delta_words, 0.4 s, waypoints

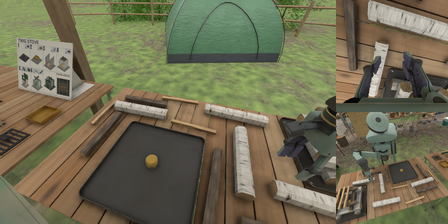R 342 347 203, 0 100 0, 9 0 100, 56. Base. Camera 458, 0 64 77, 100 0 0

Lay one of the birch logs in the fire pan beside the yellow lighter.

R right 91 down 28 near 71 cw 14 B500500500
